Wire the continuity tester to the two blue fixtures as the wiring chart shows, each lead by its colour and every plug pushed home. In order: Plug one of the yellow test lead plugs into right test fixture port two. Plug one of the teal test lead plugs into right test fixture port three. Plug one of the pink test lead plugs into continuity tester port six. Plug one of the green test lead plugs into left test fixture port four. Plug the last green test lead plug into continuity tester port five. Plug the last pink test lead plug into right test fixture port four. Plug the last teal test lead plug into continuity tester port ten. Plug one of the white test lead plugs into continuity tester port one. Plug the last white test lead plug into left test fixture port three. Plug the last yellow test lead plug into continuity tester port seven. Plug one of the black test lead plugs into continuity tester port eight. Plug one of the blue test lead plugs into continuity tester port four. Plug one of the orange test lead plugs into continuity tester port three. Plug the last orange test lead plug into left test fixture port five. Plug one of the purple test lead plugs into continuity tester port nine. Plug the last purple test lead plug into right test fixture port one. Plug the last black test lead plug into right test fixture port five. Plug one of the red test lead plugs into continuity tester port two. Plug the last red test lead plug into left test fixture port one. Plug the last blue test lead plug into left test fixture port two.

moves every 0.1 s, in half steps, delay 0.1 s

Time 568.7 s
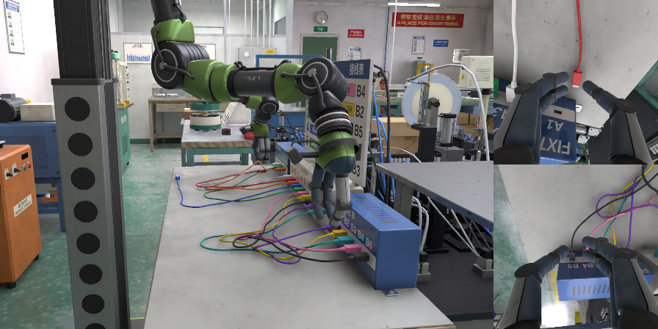C512 R538562428499600509476491597019t500481645i512518647m488517647e464497490 L514582645500600500462500593021t500520645i512481647m488481647e440500615

L501546506
L500540502
L498530502500502500500
L498518500
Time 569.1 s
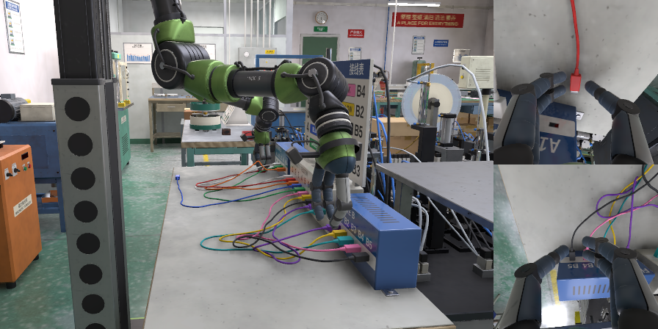C512 R538562428499600509476491597019t500481645i512518647m488517647e464497490 L515589646500600500467500594027t500523645i512478647m488478647e443499615

hold
hold
hold
hold
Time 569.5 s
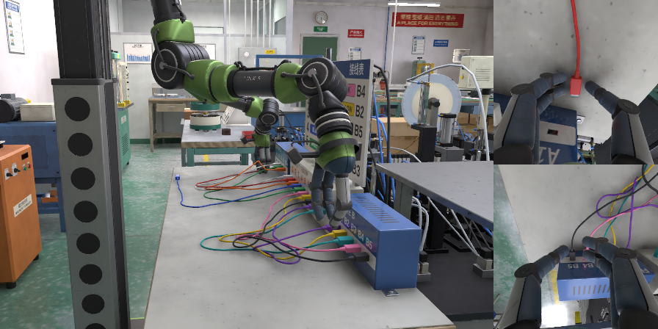C512 R538562428499600509476491597019t500481645i512518647m488517647e464497490 L515591646500600500467500595027t500523645i512478647m488479647e444499615

L496502502t500495500i500505500m500505500
L496500502
Lt500495500i500505500m500505500
Lt500495500i500505500m500505500
Lt500495500i500505500m500505500
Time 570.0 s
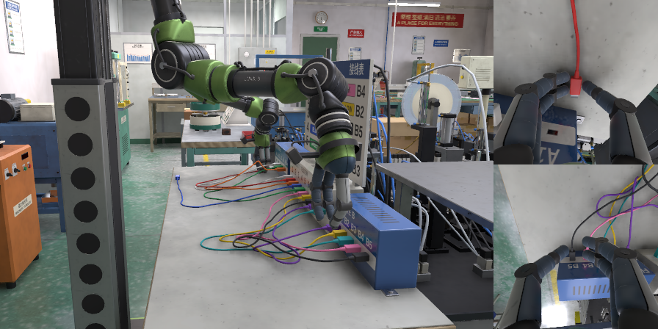C512 R538562428499600509476491597019t500481645i512518647m488517647e464497489 L515591646500600500467500595018t500518645i512483647m488483647e444499615

Lt500495500i500505500m500505500
L498502500t500495498i500504499m500504499
L498502500t500484492i500512494m500512494
L498496500t500474485i500520490m500520490
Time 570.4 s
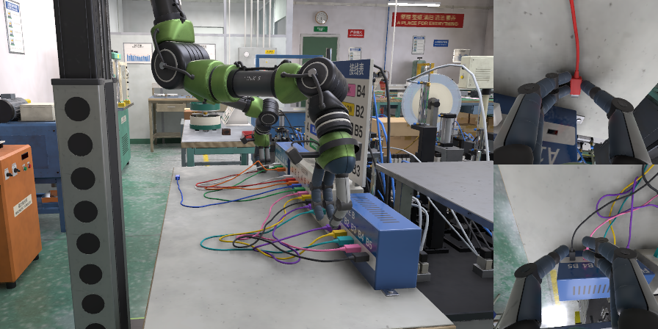C512 R538562428499600509476491597019t500481645i512518647m488517647e464497490 L515591646500600500467500595013t500515646i512485647m488486647e444499615

L496484500498500500500t500472484i500523489m500523489
L494466501
L490446501496502500500t500475486m500523489
L494422497
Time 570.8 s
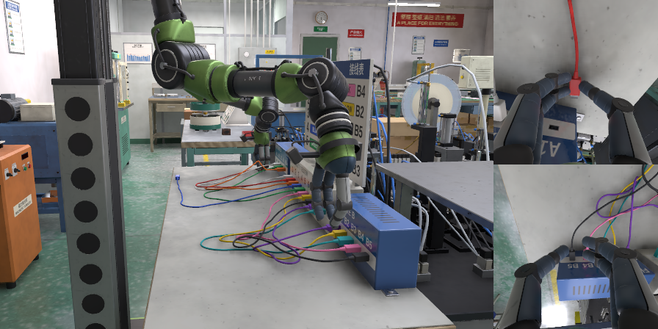C512 R538562428499600509476491597019t500481645i512518647m488517647e464497490 L515587646500600499468501595010t500513644i512485646m488486646e441500615

L499400494496504498500
L505388489495514493500
L506394485493524489500
L502446486493532489500
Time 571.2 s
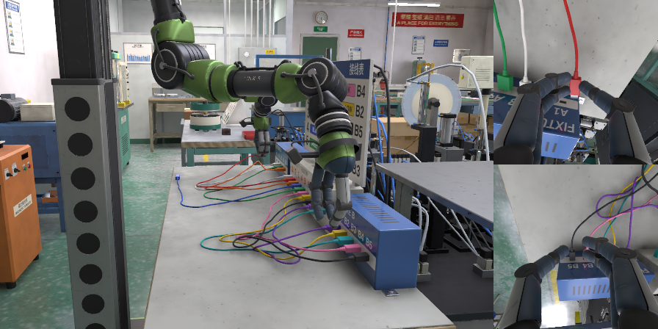C512 R538562428499600509476491597019t500481645i512518647m488517647e464497490 L515573645502600497472503596010t500513644i512485646m488486646e436500614

L495506489495532489500
L491546493495526493500
L489558495497516496500
L492542497
